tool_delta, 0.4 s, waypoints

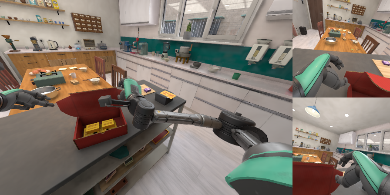R -105 217 395, -54 58 62, 9 -69 72, 35, tips 15 22 124, 24 72 125, 7 72 125, -10 41 66, -21 39 60. L -402 256 339, 41 70 58, 82 1 -58, 35, tips 15 -22 125, 23 -72 125, 6 -72 125, -10 -40 66, -21 -39 59. Base. Head -25 25. Camera 462, 3 53 85, 100 -6 0

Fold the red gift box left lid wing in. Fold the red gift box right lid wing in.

R446545517542510533500t500500500i500499500r500500500l500500500 L500500500500500500501t500500500i500500500m501500500r500500499l500500500 B500500500
